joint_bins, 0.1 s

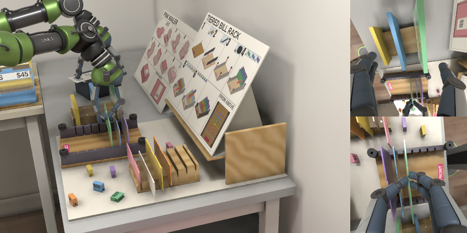R joints -36 20 65 -35 -70 -137, 525 7 114, -14 -27 -95, -99 10 11, 0, tips 0 -8 145, 12 7 146, -12 7 146. L joints 6 3 96 16 -62 154, 551 246 165, 0 0 -100, 96 -28 0, 126, tips 0 75 145, 12 -74 146, -12 -74 147. Torso joints 805. Base. Camera 352 -1324 691, 25 88 -41, 95 -29 -5

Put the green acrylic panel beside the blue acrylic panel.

127 130 125 126 127 129 0 128 128 128 128 128 128 128 128 128 128 128 128 128 128 128 255 128 128 128 128 128 128 128 128 128 128 128 128 128
